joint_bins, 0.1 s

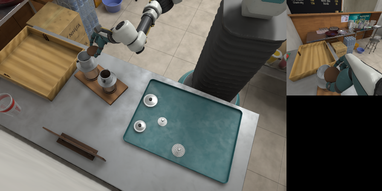R joints 11 59 83 7 -100 142, 356 -733 222, 36 -48 -80, -80 -60 0, 37, tips 16 10 125, 14 79 125, 6 45 62, -10 43 56, -22 42 50. Torso joints 379. Base. Camera 902 -380 943, -44 -10 -89, -21 98 0

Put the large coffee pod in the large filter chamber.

129 127 125 127 129 129 58 128 128 128 128 128 128 128 128 128 128 128 128 128 128 128 128 128 128 128
